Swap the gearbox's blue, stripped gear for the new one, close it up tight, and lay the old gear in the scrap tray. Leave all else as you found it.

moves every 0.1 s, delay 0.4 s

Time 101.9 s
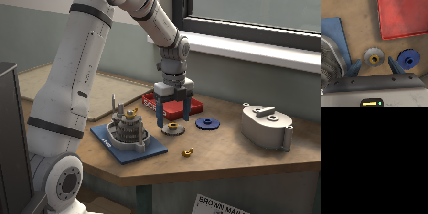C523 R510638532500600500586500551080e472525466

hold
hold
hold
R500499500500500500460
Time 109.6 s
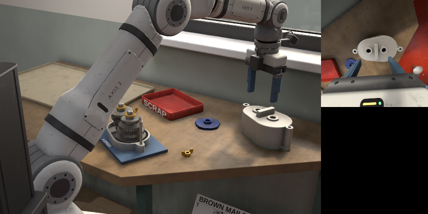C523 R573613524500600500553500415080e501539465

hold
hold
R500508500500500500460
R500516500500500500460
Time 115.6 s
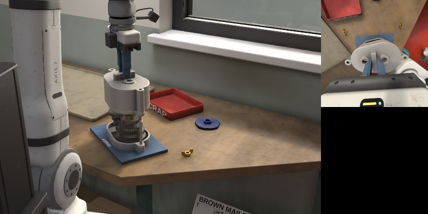C523 R476595516500600500551500414014e449510430

hold
hold
R500506499
R500515499
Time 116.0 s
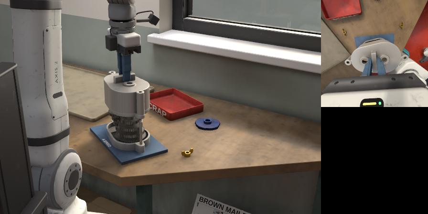C523 R476597516500600500551500414014e449510431

R500520500
R500520500
R500519500
R500517500
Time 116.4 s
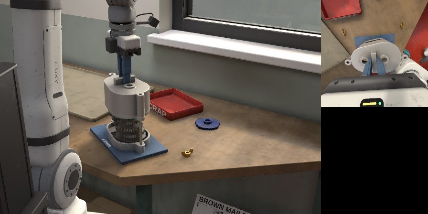C523 R476599516500600500551500414014e449510431

R500514500
R500512499
R500510499
R500508500
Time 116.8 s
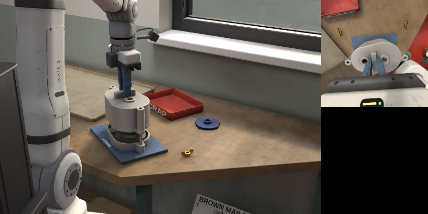C523 R476609516500600500551500414014e451511435

R500505500
R500503500
hold
hold
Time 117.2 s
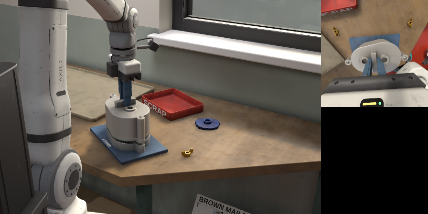C523 R476615516500600500551500414014e451511438

R500501500500500500522
hold
R500500500
R500499500
R500497500
R500494500
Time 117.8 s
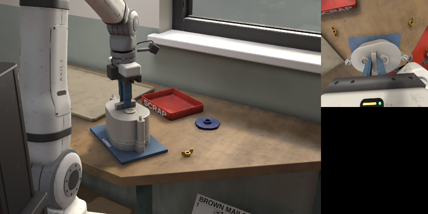C523 R476616516500600500551500414014e452511439

R500485501
R500478506
R499481523
R499489540
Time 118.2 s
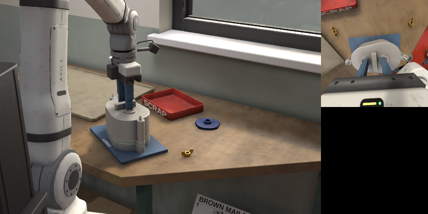C523 R476616516500600500551500414036e452511439

R499497551
R499503552
R499512551
R499520548
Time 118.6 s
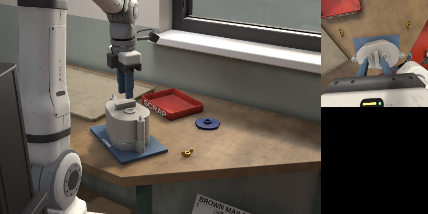C523 R476608520500600500551500414036e452511439

R499528541
R499533535
R500533528
R500530522
